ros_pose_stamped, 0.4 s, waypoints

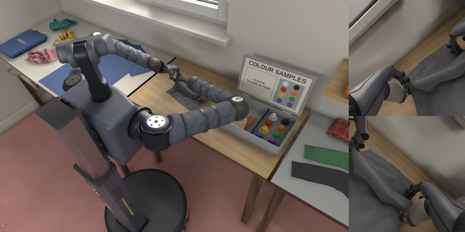R 563 -82 15, -3 1 -100, 100 3 -3, 40, tips 15 20 124, 23 75 125, 6 75 125, -10 40 66, -21 39 59. L 577 117 54, 9 -3 -100, -99 11 -9, 0, tips 17 -43 122, 23 -57 125, 7 -56 124, -10 -43 56, -22 -42 51. Base. Camera -259 -649 1006, 47 47 -75, 61 -79 -11
right_pose: {position: {x: 0.5627, y: -0.0824, z: 0.0154}, orientation: {x: -0.698, y: -0.716, z: 0.005, w: 0.016}}
right_gripper: {position: 0.0398}
right_thumb: {thumb_x: 0.0154, thumb_y: 0.0203, thumb_z: 0.1244}
right_index: {index_x: 0.0233, index_y: 0.0755, index_z: 0.1249}
right_middle: {middle_x: 0.0061, middle_y: 0.0746, middle_z: 0.1246}
right_ring: {ring_x: -0.0099, ring_y: 0.0401, ring_z: 0.0657}
right_little: {little_x: -0.0209, little_y: 0.0390, little_z: 0.0591}
left_pose: {position: {x: 0.5775, y: 0.1175, z: 0.0542}, orientation: {x: -0.668, y: 0.743, z: -0.041, w: 0.022}}
left_gripper: {position: 0.0000}
left_thumb: {thumb_x: 0.0168, thumb_y: -0.0434, thumb_z: 0.1224}
left_index: {index_x: 0.0231, index_y: -0.0573, index_z: 0.1246}
left_middle: {middle_x: 0.0071, middle_y: -0.0557, middle_z: 0.1242}
left_ring: {ring_x: -0.0101, ring_y: -0.0432, ring_z: 0.0561}
left_little: {little_x: -0.0219, little_y: -0.0416, little_z: 0.0512}
base: {forward: 0.0000, left: 0.0000, turn_left: 0.000}

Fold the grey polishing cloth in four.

right_pose: {position: {x: 0.5637, y: -0.0825, z: 0.0123}, orientation: {x: -0.698, y: -0.716, z: 0.007, w: 0.018}}
right_gripper: {position: 0.0141}
right_thumb: {thumb_x: 0.0163, thumb_y: 0.0386, thumb_z: 0.1202}
right_index: {index_x: 0.0233, index_y: 0.0667, index_z: 0.1241}
right_middle: {middle_x: 0.0061, middle_y: 0.0655, middle_z: 0.1226}
right_ring: {ring_x: -0.0099, ring_y: 0.0401, ring_z: 0.0622}
right_little: {little_x: -0.0201, little_y: 0.0390, little_z: 0.0563}
left_pose: {position: {x: 0.5778, y: 0.1175, z: 0.0540}, orientation: {x: -0.667, y: 0.743, z: -0.041, w: 0.021}}
left_thumb: {thumb_x: 0.0186, thumb_y: -0.0648, thumb_z: 0.1122}
left_index: {index_x: 0.0217, index_y: -0.0459, index_z: 0.1204}
left_middle: {middle_x: 0.0057, middle_y: -0.0450, middle_z: 0.1189}
left_ring: {ring_x: -0.0102, ring_y: -0.0435, ring_z: 0.0559}
left_little: {little_x: -0.0213, little_y: -0.0408, little_z: 0.0514}
